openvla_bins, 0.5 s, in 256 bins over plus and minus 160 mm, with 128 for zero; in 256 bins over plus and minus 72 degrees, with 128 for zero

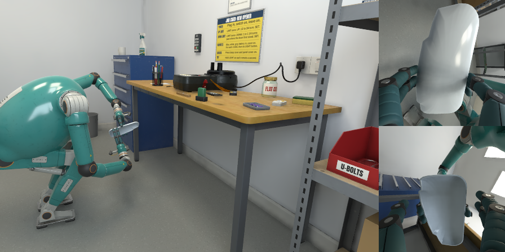R -482 62 1659, -36 -80 47, 3 -52 -86, 126, tips 0 -75 145, 12 73 146, -12 73 146. L -452 25 1679, 35 79 -50, 1 -54 -84, 91, tips 0 56 146, 12 -50 147, -12 -54 146. Base. Camera 936, 3 -97 -26

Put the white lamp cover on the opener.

159 156 97 93 133 118 255 128 128 128 128 128 128 128 128 128 114 112 141 140 145 131 155 128 128 128 128 128 128 128 128 128 128 128 128
